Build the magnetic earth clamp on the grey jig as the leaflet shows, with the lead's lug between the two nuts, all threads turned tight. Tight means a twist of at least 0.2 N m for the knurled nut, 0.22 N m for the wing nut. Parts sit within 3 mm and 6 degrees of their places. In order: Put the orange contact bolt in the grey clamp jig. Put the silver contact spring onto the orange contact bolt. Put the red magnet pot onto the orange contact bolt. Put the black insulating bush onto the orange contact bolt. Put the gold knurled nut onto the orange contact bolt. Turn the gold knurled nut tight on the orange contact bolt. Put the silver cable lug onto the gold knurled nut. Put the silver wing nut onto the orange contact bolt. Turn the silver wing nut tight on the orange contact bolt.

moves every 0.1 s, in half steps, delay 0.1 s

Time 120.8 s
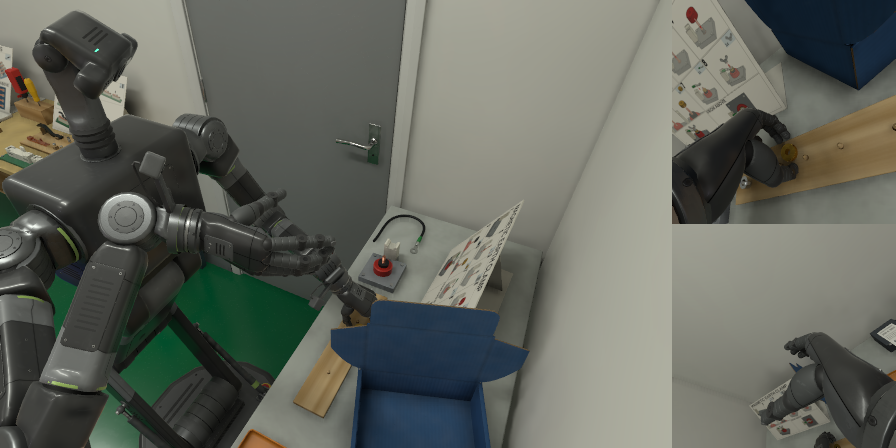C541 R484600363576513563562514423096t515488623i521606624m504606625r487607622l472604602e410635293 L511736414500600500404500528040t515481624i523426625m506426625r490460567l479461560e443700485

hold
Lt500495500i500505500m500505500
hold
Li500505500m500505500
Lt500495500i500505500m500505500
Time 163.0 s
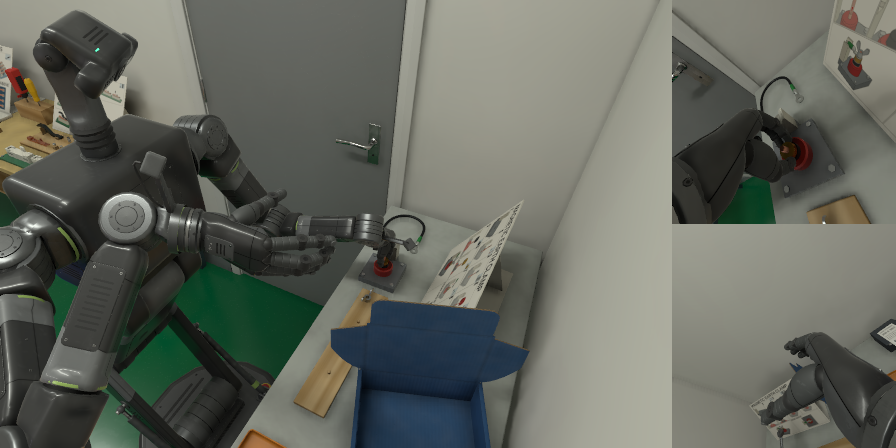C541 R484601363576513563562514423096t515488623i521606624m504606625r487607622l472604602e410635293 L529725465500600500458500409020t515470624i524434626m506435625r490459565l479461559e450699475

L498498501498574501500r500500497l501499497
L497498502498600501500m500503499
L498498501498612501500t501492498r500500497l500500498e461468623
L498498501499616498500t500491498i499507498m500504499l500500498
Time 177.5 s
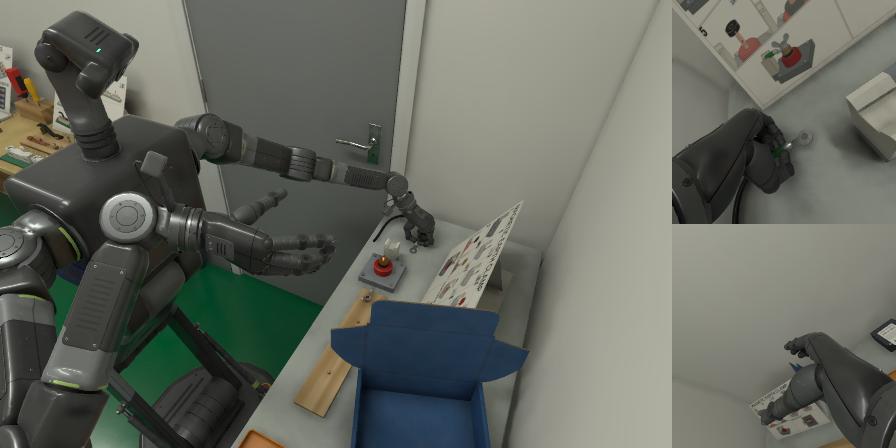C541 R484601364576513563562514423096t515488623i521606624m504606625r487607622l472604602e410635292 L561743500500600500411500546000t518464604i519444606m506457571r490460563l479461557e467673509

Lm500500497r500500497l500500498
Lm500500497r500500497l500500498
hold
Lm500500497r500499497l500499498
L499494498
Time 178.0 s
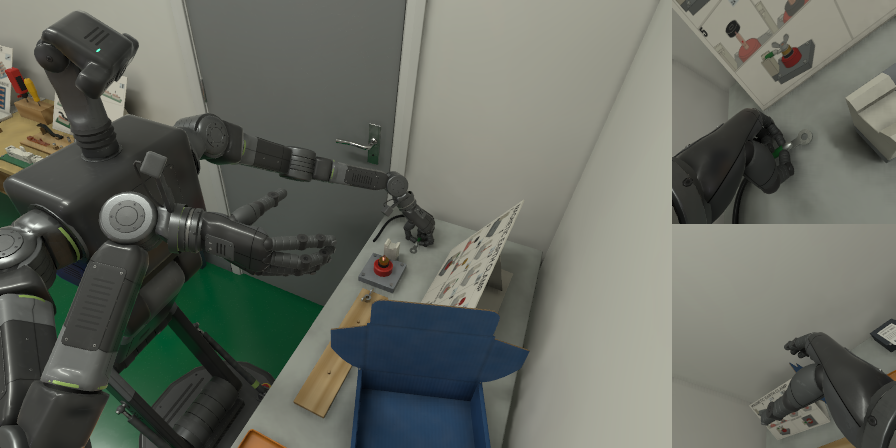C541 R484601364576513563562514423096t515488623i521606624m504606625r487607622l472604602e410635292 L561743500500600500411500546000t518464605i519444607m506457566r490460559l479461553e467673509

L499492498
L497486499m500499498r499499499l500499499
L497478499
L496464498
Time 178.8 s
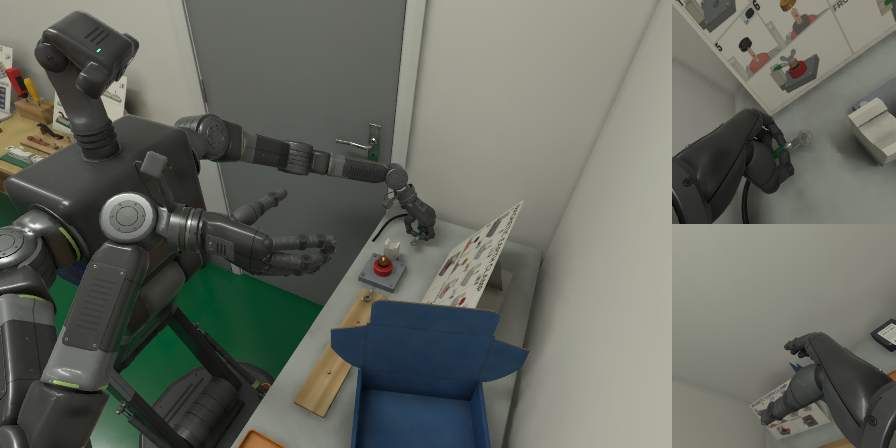C541 R484601364576513563562514423096t515488623i521606624m504606625r487607622l472604602e410635292 L560734499500600500411500546000t518464605i519444607m506455563r490457556l478458551e464669514

L472446477500498500500
L464462466
L454474457
L447482453e471476533
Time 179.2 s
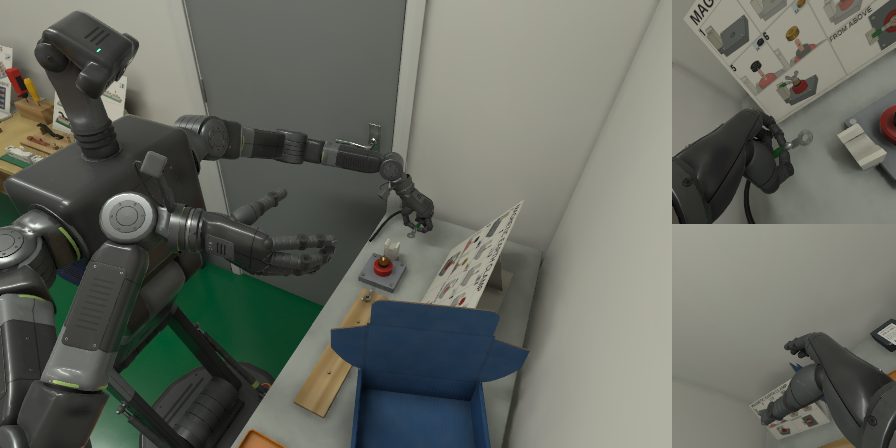C541 R484600364576513563562514423096t515488623i521606624m504606625r487607622l472604602e409635292 L556724495500600500411500545000t517464605i520444607m506455563r490457556l478458551e460665522

L446484451500498500500
L446486451
L445488449
L449490453
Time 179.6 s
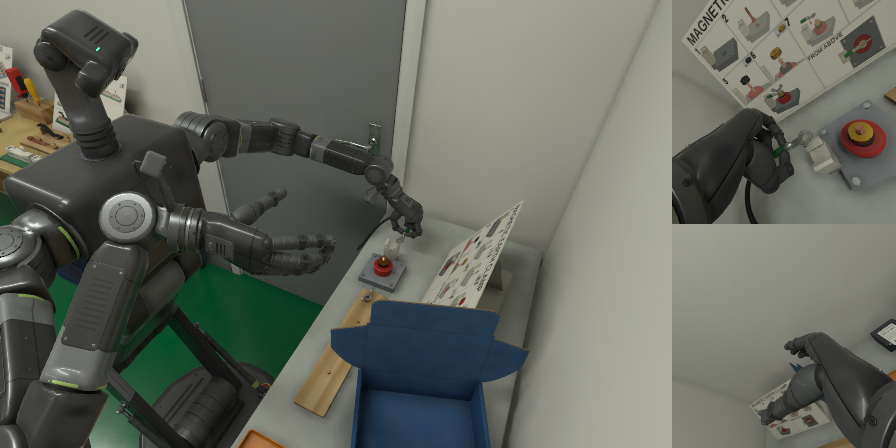C541 R484600364576513563562514423096t515488623i521606624m504606625r487607622l472604602e409635292 L546721486501600500410501545000t517464605i520444607m506455563r490457556l478458551e454660528

L454496457
L464502466501498502500
L470506473
L480506482
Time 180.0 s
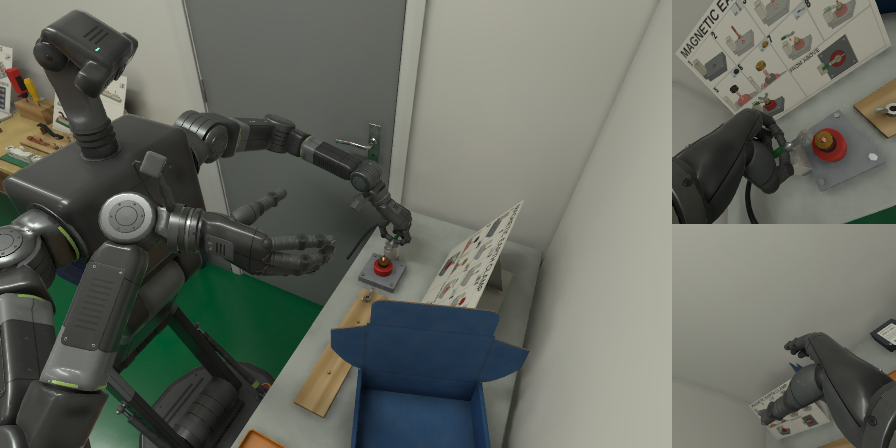C541 R484600364576513563562514423096t515488623i521606624m504606625r487607622l472604602e409635292 L537720477501600500410501544000t517464605i520444607m506455563r490457556l478458551e450660530

L487502489
L494500494
hold
hold
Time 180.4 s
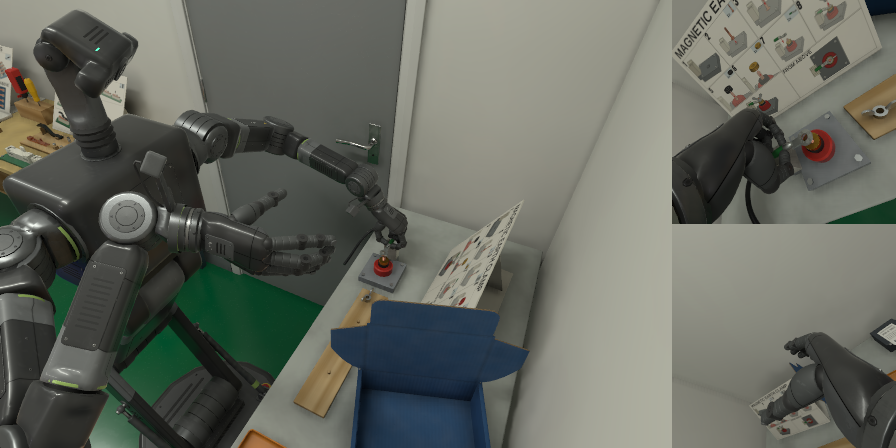C541 R484600364576513563562514423096t515488623i521606624m504606625r487607622l472604602e410635292 L534722475500600500410500544000t517464605i520444607m506455563r490457556l478458551e449661530

hold
hold
hold
hold
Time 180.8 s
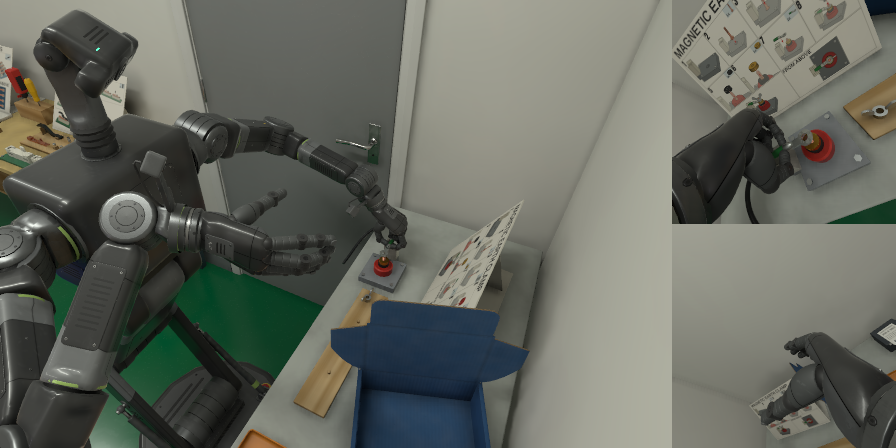C541 R484600364576513563562514423096t515488623i521606624m504606625r487607622l472604602e410635292 L534722475500600500410500544000t517464605i520444607m506455563r490457556l478458551e449661529

hold
Lt503485492
hold
hold
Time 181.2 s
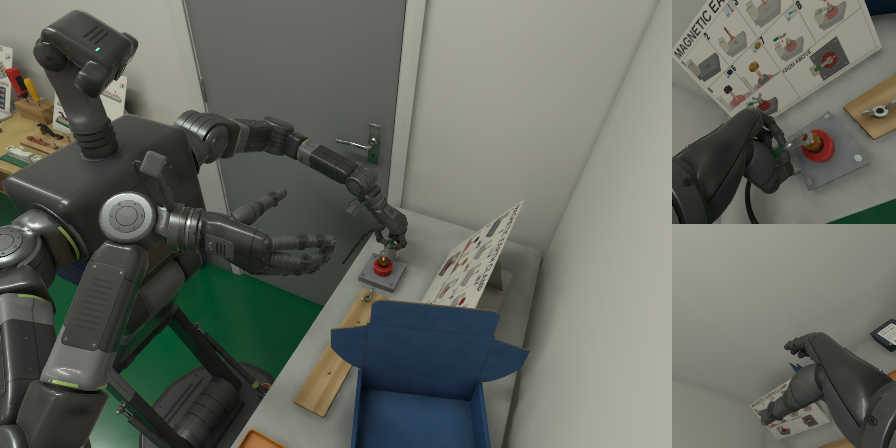C541 R484600364576513563562514423096t515488623i521606624m504606625r487607622l472604602e409635292 L534722475500600500410500544000t518464605i520444607m506455563r490457556l478458551e449661529

hold
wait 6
L497496499502500499500
L497498499503498498500
L499500498504498495500
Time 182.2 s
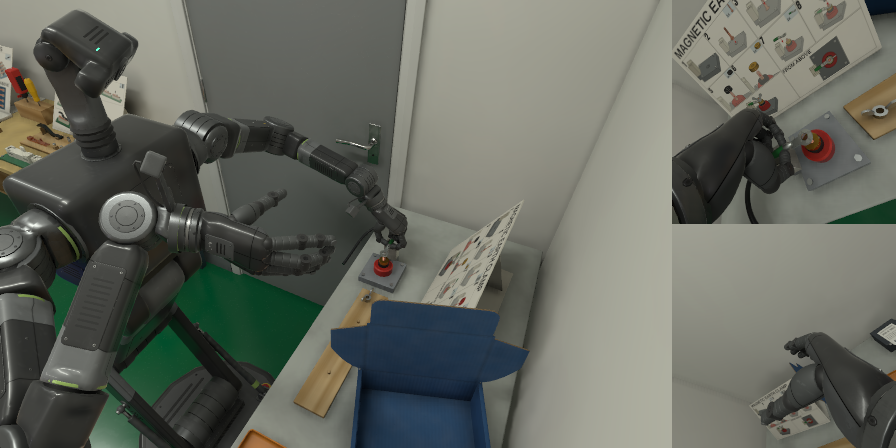C541 R484600364576513563562514423096t515488623i521606624m504606625r487607622l472604602e409635292 L534722475500600501410500544000t518464605i520444607m506455563r490457556l478458551e449661529

L499502498504498495500
L499504498505498497500
L497506499
L497508499
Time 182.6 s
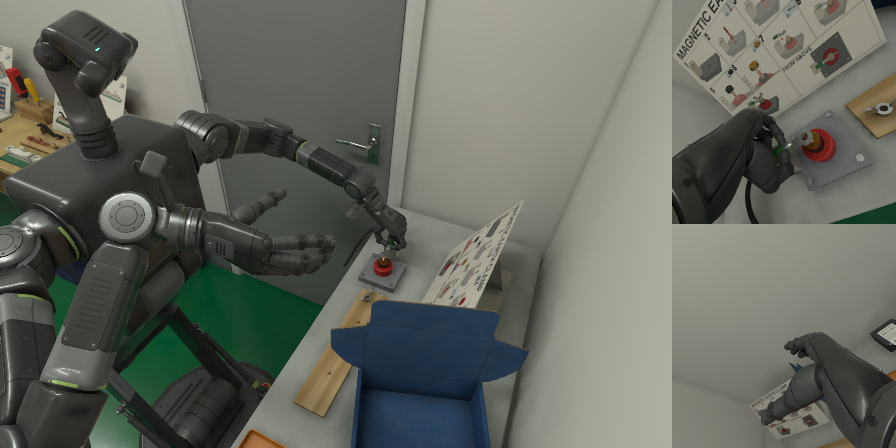C541 R484600364576513563562514423096t515488623i521606624m504606625r487607622l472604602e409635292 L534723475503600503409501542000t518464605i520444607m506455563r490457556l478458551e448663529

L498512501
L499514498
L499512498
L499506498
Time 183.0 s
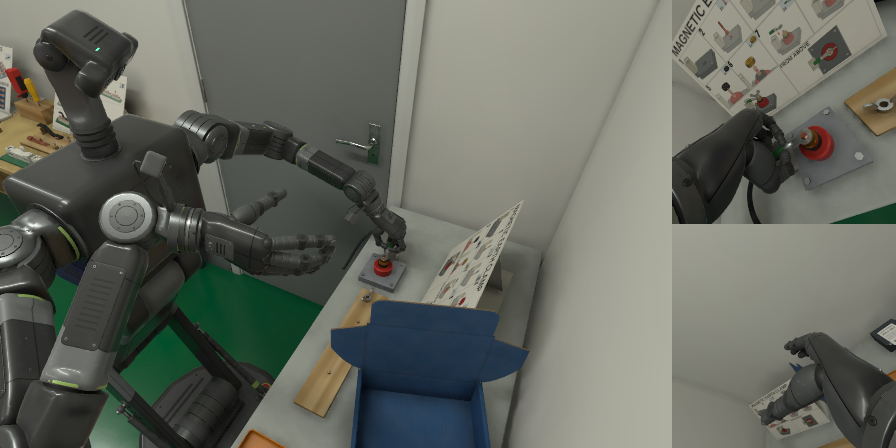C541 R484600364576513563562514423096t515488623i521606624m504606625r487607622l472604602e409635292 L534726475503600504409501542000t518464605i520444607m506455563r490457556l478458551e448664528

hold
hold
L499498498
Lt503485493i503516489
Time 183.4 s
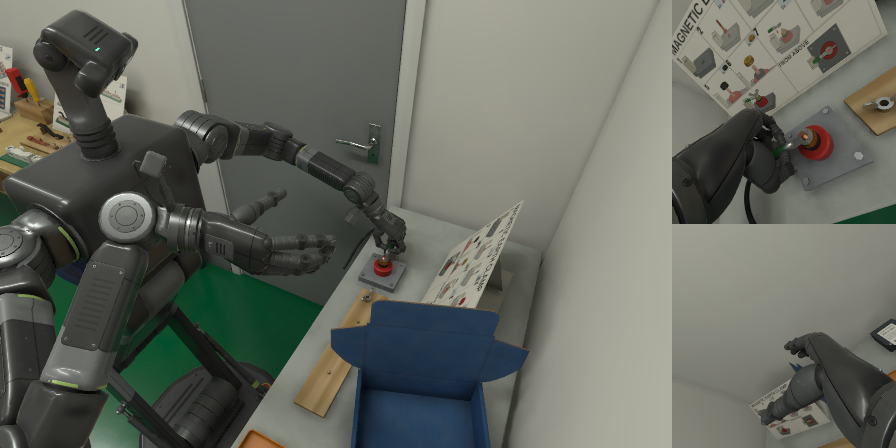C541 R484600364576513563562514423096t515488623i521606624m504606625r487607622l472604602e410635292 L534726475503600504409501542000t518464605i520444607m506455563r490457556l478458551e448665528

hold
hold
hold
hold
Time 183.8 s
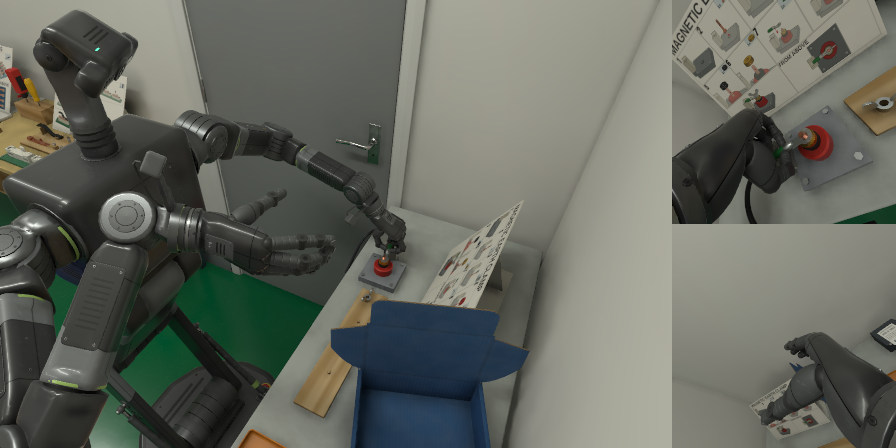C541 R484600364576513563562514423096t515488623i521606624m504606625r487607622l472604602e410635292 L534727475503600504409501542000t519465606i519444607m506455563r490457556l478458551e448665528

hold
hold
hold
Lt501490495i502510494
Lt500498499i500502499
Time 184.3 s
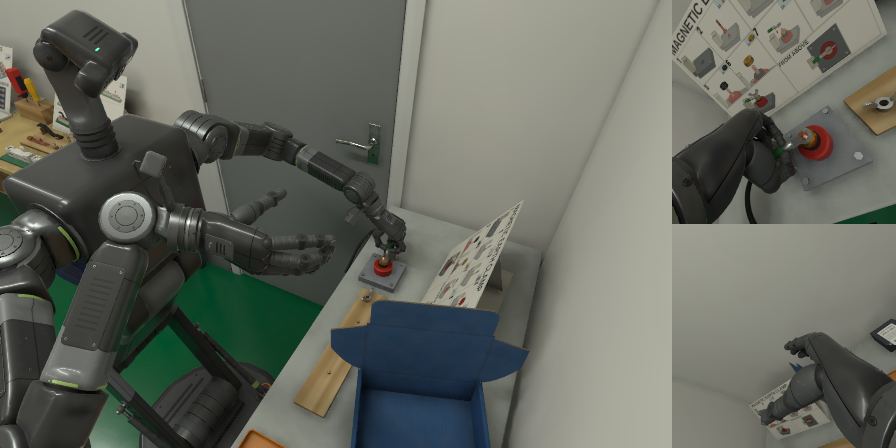C541 R484600364576513563562514423096t515488623i521606624m504606625r487607622l472604602e410635292 L534727475503600504409501542000t519465606i519444607m506455563r490457556l478458551e448665528

Lt500501500i500499500
Lt500501500i500498500
Lt501502500i500498500
Lt500503500i499498500
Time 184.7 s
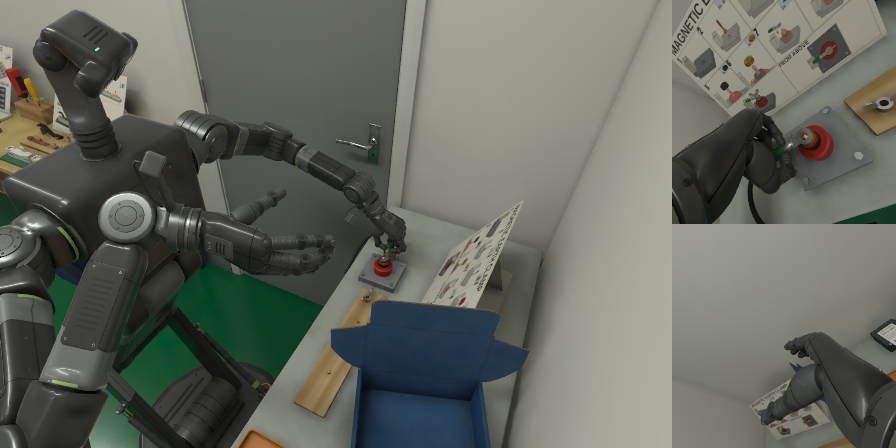C541 R484600364576513563562514423096t515488623i521606624m504606625r487607622l472604602e410635292 L534726475503600504409501542003t519467607i519442607m506455563r490457556l478458551e448665528

Lt500507500i499491500m500501503r500502502l500501502
Lt499509501i499491500m500501507r500501504l500501503
Lt498505500m500502507r500502507l501502506
Lt499500499m500500506l500501504
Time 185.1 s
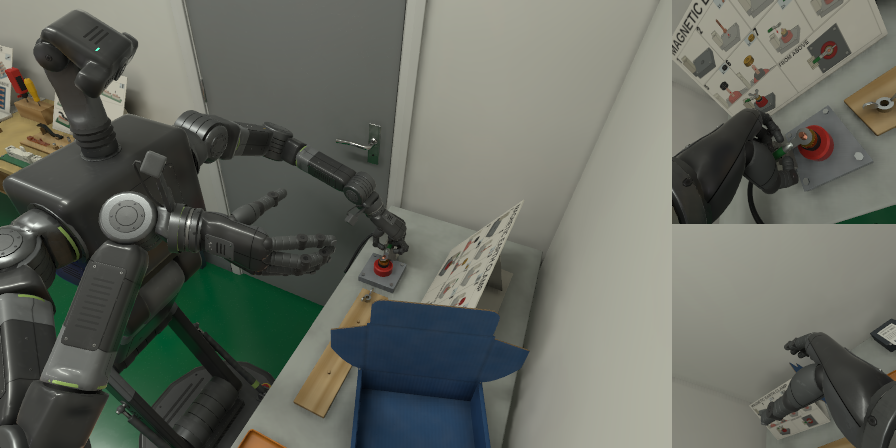C541 R484600364576513563562514423096t515488623i521606624m504606625r487607622l472604602e410635292 L535727475503600504409501542015t518476607i517434607m506456568r490458559l478459553e448665528

L497494499m500500504r500500504l500500502
L497484499m500499503r500500502l500500502
L499470498t500499500m500500502r500500502
L499454498
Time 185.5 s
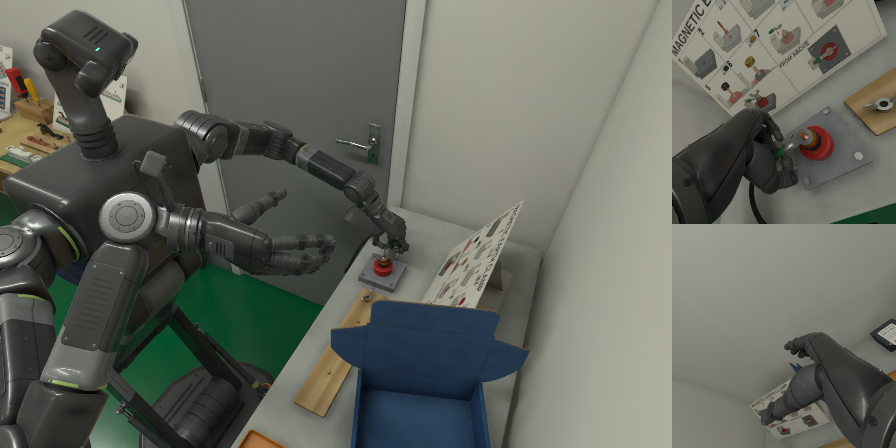C541 R484600364576513563562514423096t515488623i521606624m504606625r487607622l472604602e410635292 L534725475503600504409501542015t518474606i517432607m506456573r490459564l478460557e448665528

L499448498r500500502l501500501
L497454499r500501501l501500501
L499470498
L499484498l500501501
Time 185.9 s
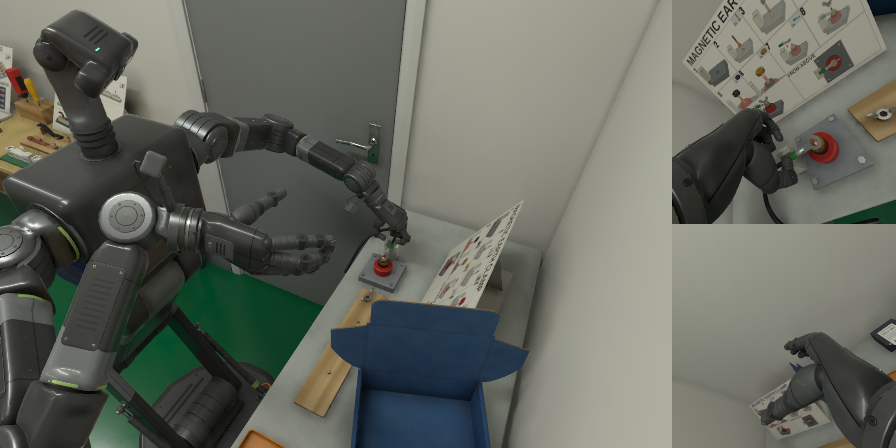C541 R484600364576513563562514423096t515488623i521606624m504606625r487607622l472604602e410635292 L534717475503600504409501542014t518474606i517432607m506457574r490459566l479460558e449660530

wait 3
Lt500500501i500499502
Lt500504507i498494509
Lt501517515i497480516
Lt499526517i498469514
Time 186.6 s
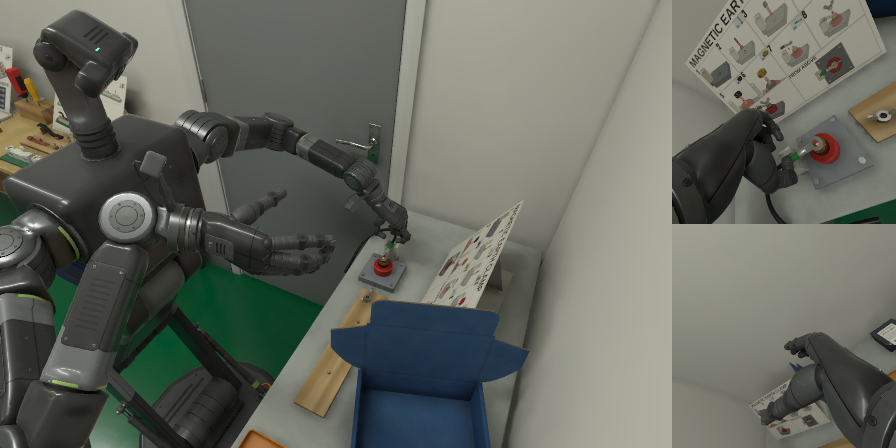C541 R484600364576513563562514423096t515488623i521606624m504606625r487607622l472604602e410635292 L534715475503600504409501542016t518475609i517430611m506457574r490460566l478461559e449659531

Lt499531509i500474506
Lt498522501
Lt498511498i501495498
Lt498505499
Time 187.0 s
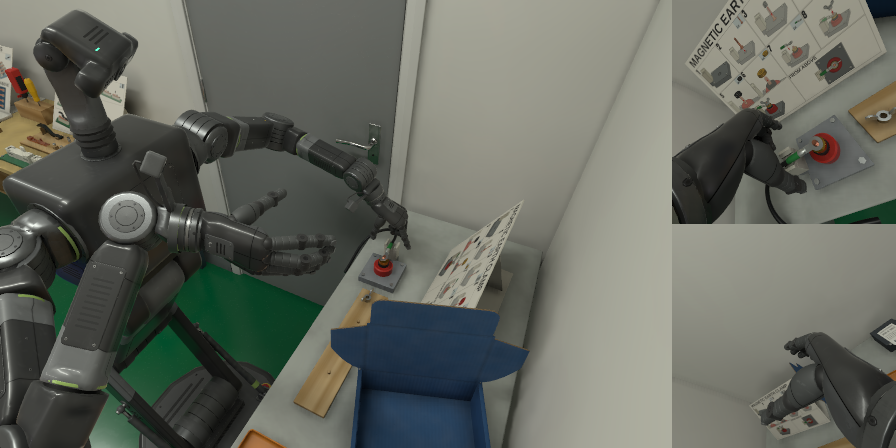C541 R484600364576513563562514423096t515488623i521606624m504606625r487607622l472604602e410635292 L534715475503600504409501542062t517505625i515399625m506457574r490460566l478461559e449659531

hold
hold
L486492476503492498500t500496501i500503500
L472486449506484499500t500490501i500509500
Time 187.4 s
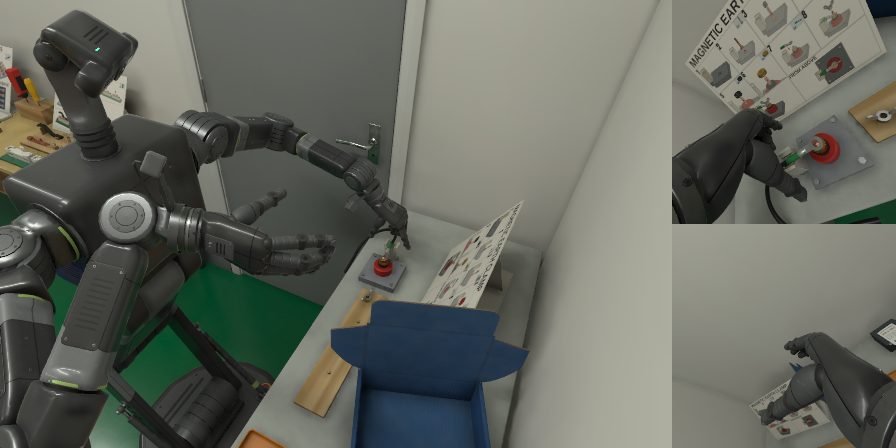C541 R484600364576513563562514423096t515488623i521606624m504606625r487607622l472604602e410635292 L534715475503600504409501542069t515512623i515399625m506457574r490460566l478461559e449659531

L459488422503480498500t500486501i499509500
L453496409500480500500t500486501i500506499
L450502404494482501500t500487500i500507499
L454500406492484502500t500488500i500510500
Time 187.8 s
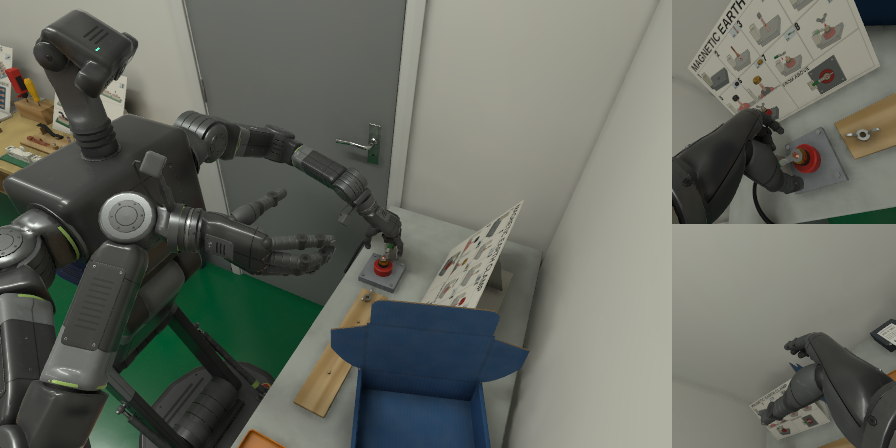C541 R484600364576513563562514423096t515488623i521606624m504606625r487607622l472604602e409635292 L528714462503600506405501531050t515498624i515410626m506457574r490460566l478461559e450668525

L458502416492488502500t500489500i500511500
L464508426495490503500t500489500i500512500
L471518443497492502500t500491500i500510500
L479528457497496502500t500493500i500506500
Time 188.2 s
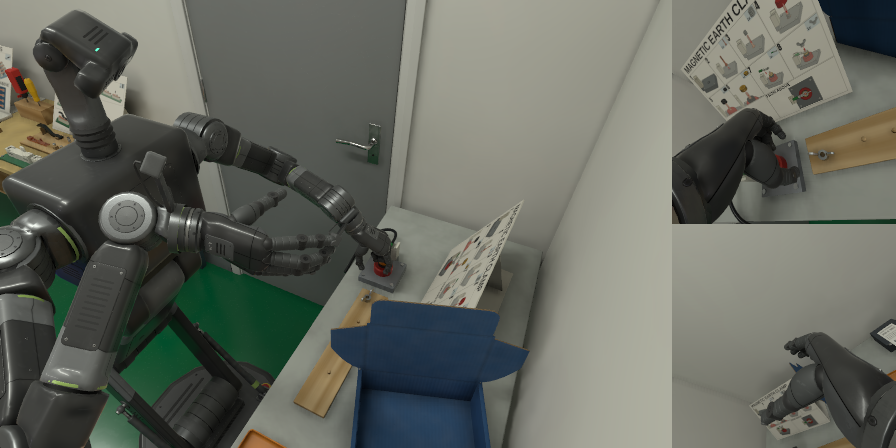C541 R484600364576513563562514423096t515488623i521606624m504606625r487607622l472604602e410635293 L520715445501600501402501522029t515484625i515423626m506457574r490460566l478461559e451680514

L488534475t500498500i500503500
L494536490498500501500t500501500i500503500
L498528497t501496499i501507499m500500499r500500499l500500499
L499518498t501498500i500501500m500500501r500499500l501500500
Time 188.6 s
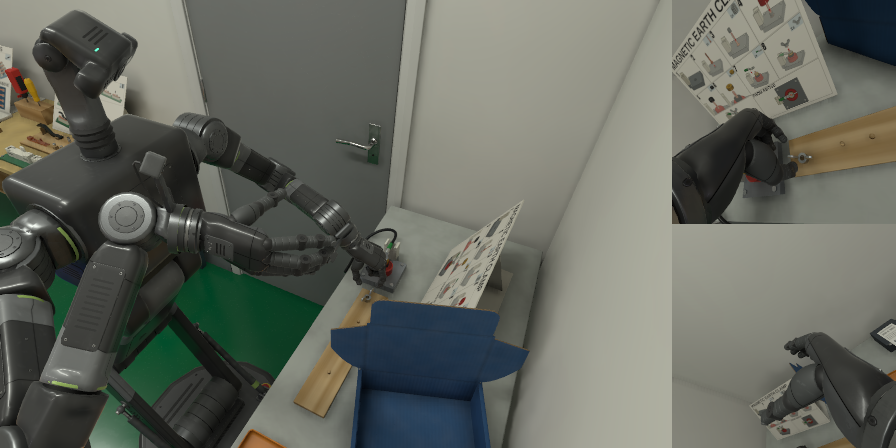C541 R484600364576513563562514423096t515488623i521606624m504606625r487607622l472604602e410635293 L517721439500600500402500520021t515479625i515429626m506457574r490460566l478461559e449685509

Lt500499500m500500501
L498502501i499497500r500500501l500500501
hold
hold
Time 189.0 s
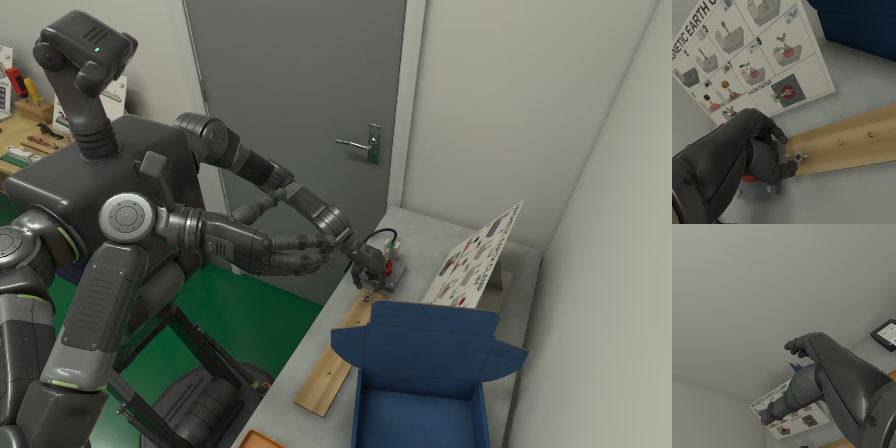C541 R484600364576513563562514423096t515488623i521606624m504606625r487607622l472604602e410635293 L517724439500600500402500520018t515477624i515430625m506457575r490460566l479461560e448686509

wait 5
L498506501
L499516503
L499526503
L499530503
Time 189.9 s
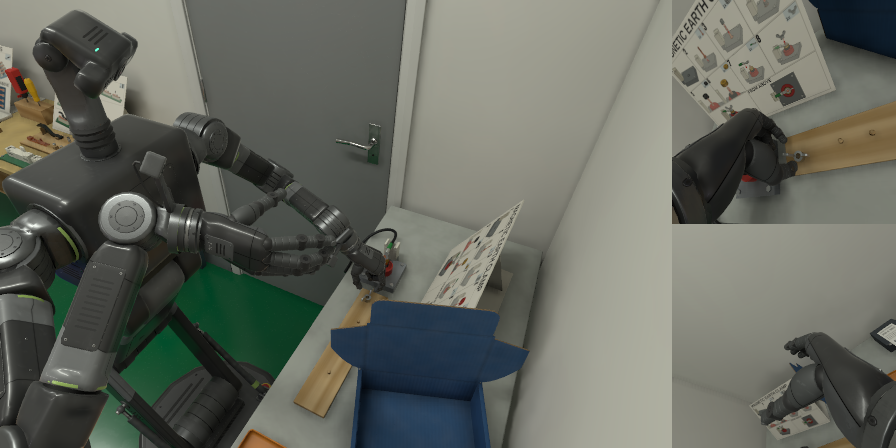C541 R484600364576513563562514423096t515488623i521606624m504606625r487607622l472604602e410635293 L517726439500600500402500520019t515477624i515430625m506457575r490460566l478461560e448686509

L498530501
L497530499
L499524498
L499520498
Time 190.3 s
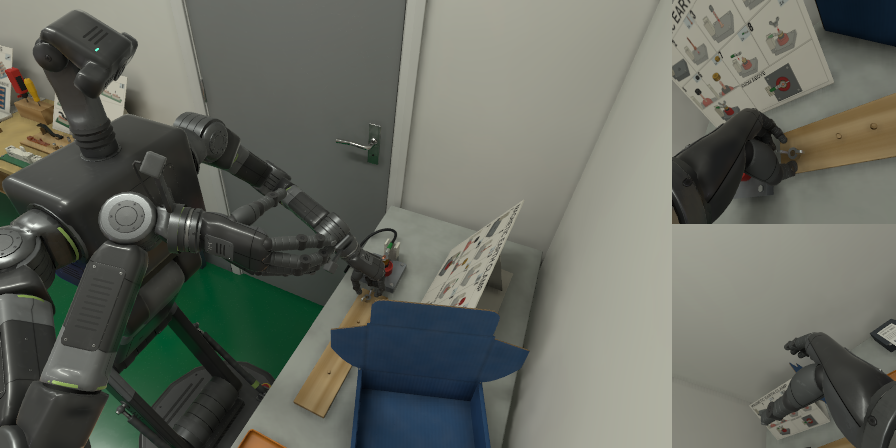C541 R484600364576513563562514423096t515488623i521606624m504606625r487607622l472604602e410635293 L517731440500600500402500520019t515477624i515430625m506457575r490460566l478461560e446687508

L499512498
L497508499
hold
L500500500
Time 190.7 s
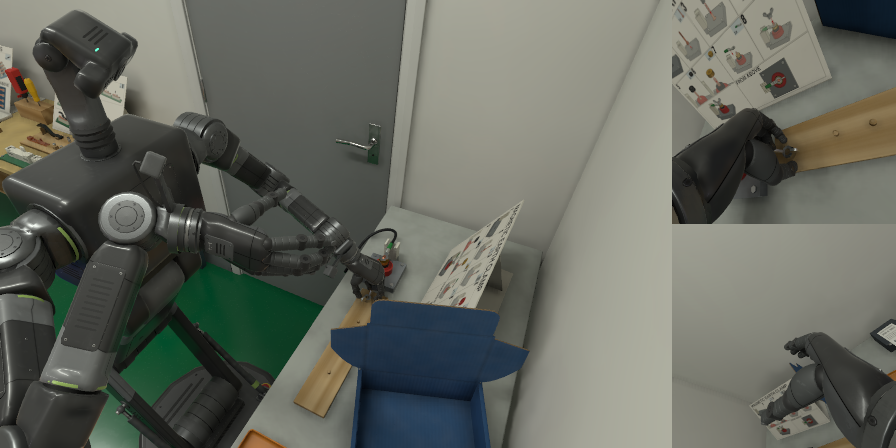C541 R484600364576513563562514423096t515488623i521606624m504606625r487607622l472604602e410635293 L517735440500600500402500520019t515477624i515430625m506457575r490460566l478461560e445688508

hold
Lt500494500i500505500
hold
Lt500495500i500505500
Lt500495500i500505500
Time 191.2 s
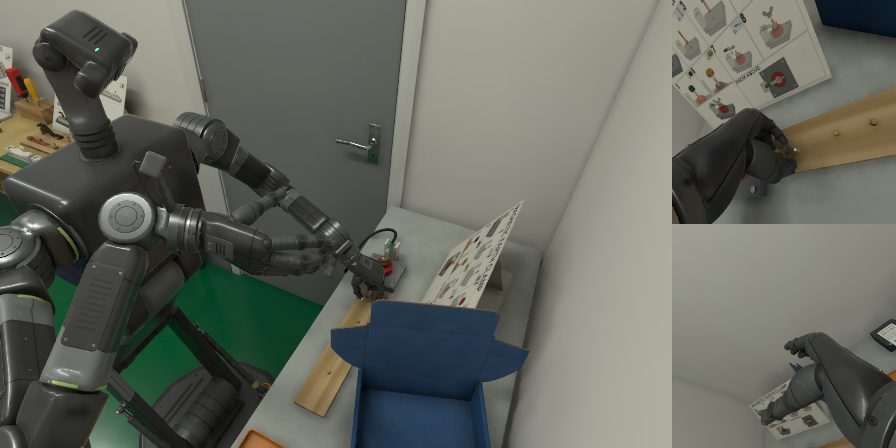C541 R484600364576513563562514423096t515488623i521606624m504606625r487607622l472604602e410635293 L517735440500600500402500520015t515474624i515432625m506457575r490460566l478461560e445688508

Lt500496500i500505500
Lt500496500i501506500
Lt500500499i501506500
Lt500495498i501505498m500500499r500500499l501500499
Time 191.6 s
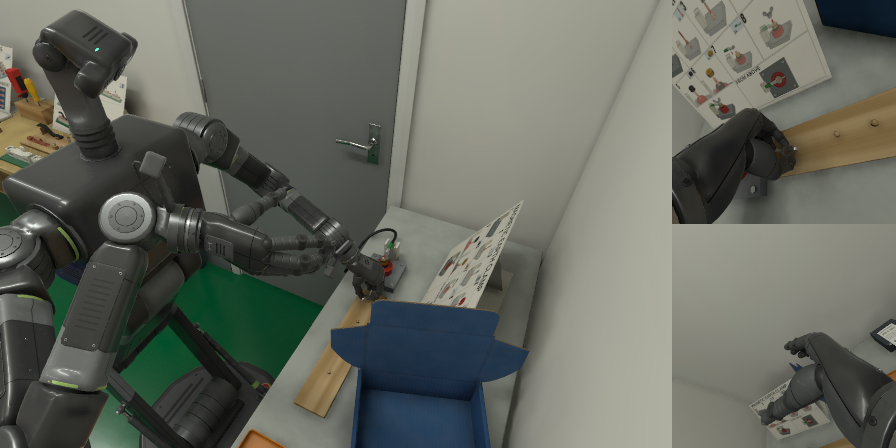C541 R484600364576513563562514423096t515488623i521606624m504606625r487607622l472604602e410635293 L517735440500600500402500520007t515469625i515438626m506457575r490460566l478461560e445688508

Lt501489497i501509497m500500497r500500497l501500498
Lt502483495i502512495l501500497
Lt502485496m500500497r500500497
Lt501486496i502513496m500500497r500500497l501500497
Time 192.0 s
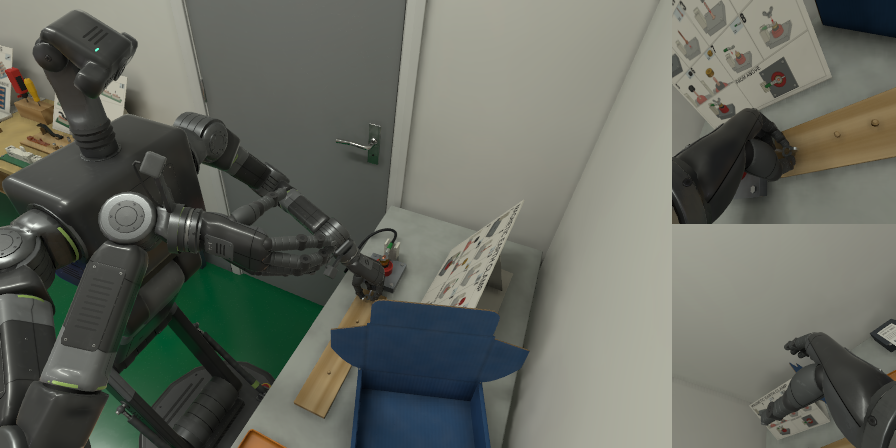C541 R484600364576513563562514423096t515488623i521606624m504606625r487607622l472604602e410635293 L517735440500600500402500520005t515468624i516439625m506457572r490460564l479461558e445688508

Lm500500497r500500497
Lm500500497r500500497l500500498
Lm500500497r500500497l500500498
hold
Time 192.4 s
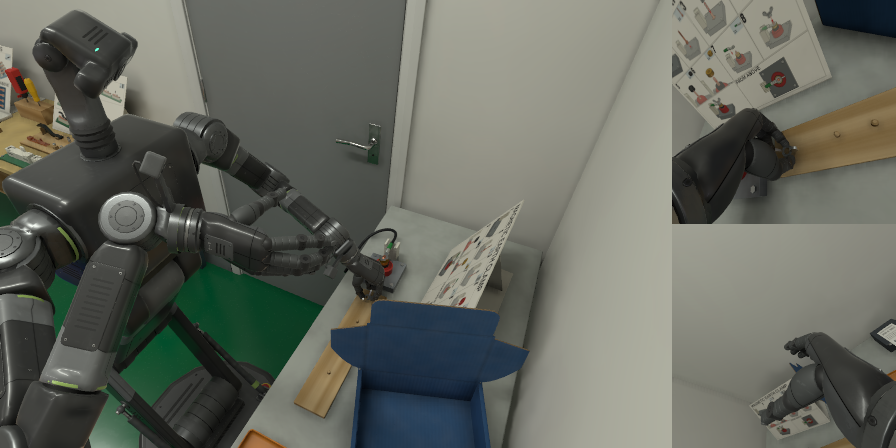C541 R484600364576513563562514423096t515488623i521606624m504606625r487607622l472604602e410635293 L517735440500600500402500520005t515468624i515439625m507456569r490460561l479461555e445688508

Lm500500497r500499497l500499498
hold
L500500500i502514495m500500497
Lm500499498r499499499l500499499
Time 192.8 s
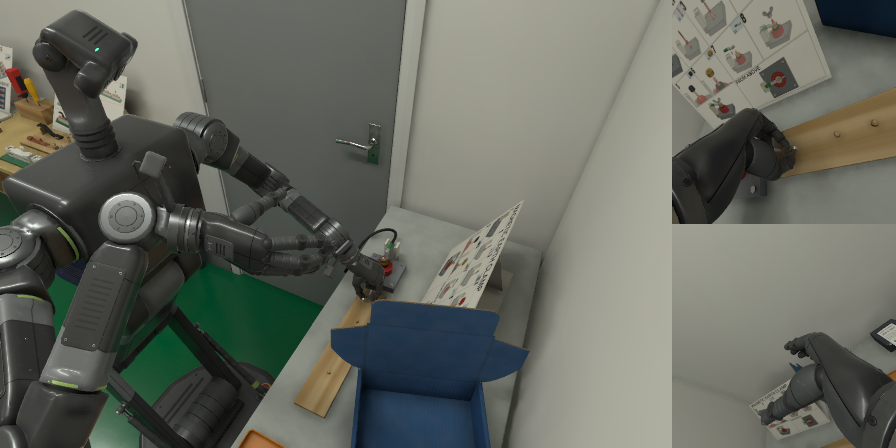C541 R484600364576513563562514423096t515488623i521606624m504606625r487607622l472604602e410635293 L517735440500600500402500520005t515468624i515439625m507456565r491459557l479460552e445688508

hold
hold
L498494501m500500499r500498499l500499499
L498486501
L500466500
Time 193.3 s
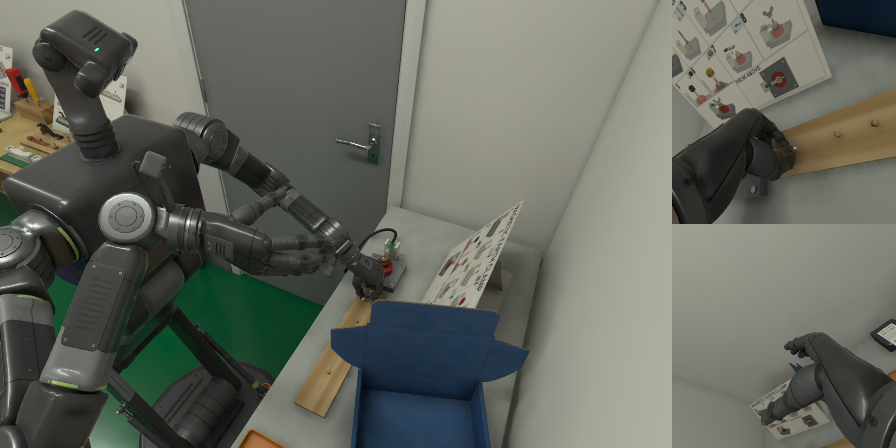C541 R484600364576513563562514423096t515488623i521606624m504606625r487607622l472604602e410635293 L517735440500600500402500520005t515468624i515440625m507455563r490458556l478459551e445688508

L501446502
L506428510504498507500
L513422522509498516500
L527420538512498525500
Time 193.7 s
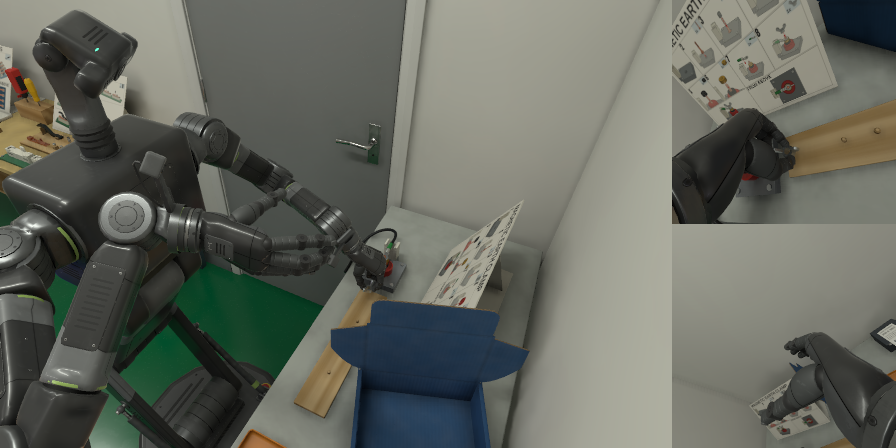C541 R484600364576513563562514423096t515488623i521606624m504606625r487607622l472604602e410635293 L518727441499600500402498520005t515468624i515440625m507455563r490457556l478458551e448686509

L534424550513502530500
L535426560504516519500
L531430568494532501500
L524440569487538487500
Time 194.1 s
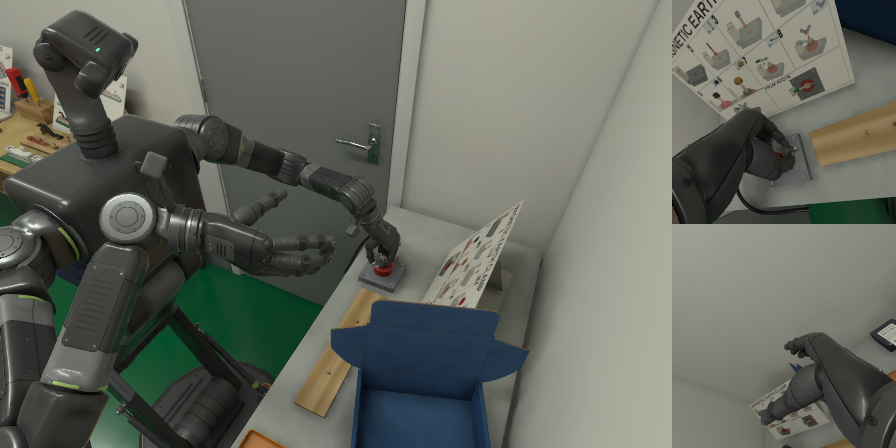C541 R485601363576513563562514423096t515488623i521606624m504606625r487607622l472604602e410635293 L524710452483598507405482525005t515468624i515440625m507455563r490457556l478458551e459677511

L520450565488538479500
L517470553488532479500
L514492540490522483500
L509514523494512490500
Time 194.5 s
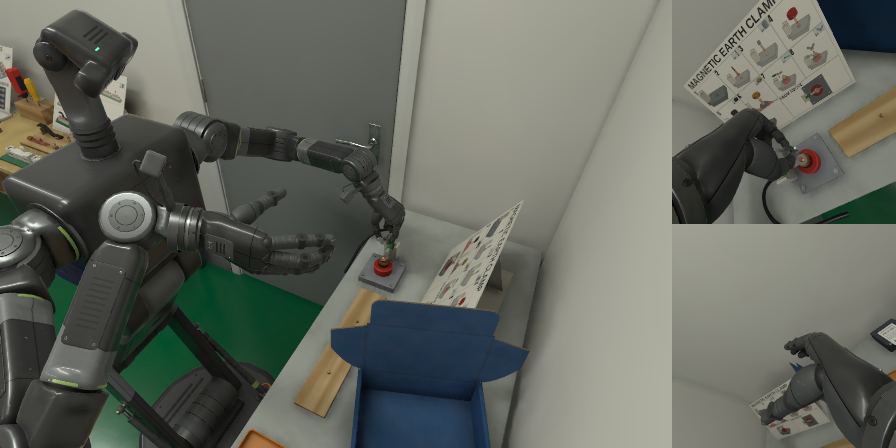C541 R484600364576513563562513423096t515488623i521606624m504606625r487607622l472604602e410635293 L529702464496600501412496548005t515468624i515440625m507455563r490457556l478458551e452666525

L503526510499506494500
L501526502
L499518498
L497508499
